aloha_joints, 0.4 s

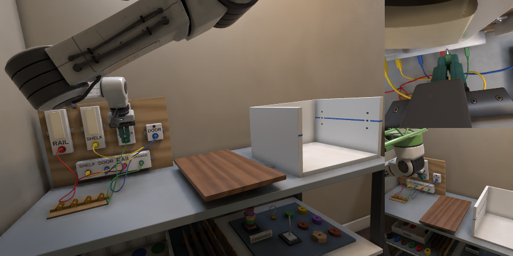R joints -83 67 88 98 -64 -70 -8, 815 217 177, 42 -5 -91, -10 -99 0, 11. Torso joints 556. Base. Camera -5 231 305, 92 -36 -14, -37 -92 -10
[-1.449, 1.162, 1.538, 1.711, -1.111, -1.225, -0.144, 0.12, 0.556, 0.000, 0.000, 0.000]

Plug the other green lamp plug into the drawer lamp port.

[-1.399, 1.163, 1.518, 1.657, -1.111, -1.220, -0.136, 0.00, 0.556, 0.000, 0.000, 0.000]
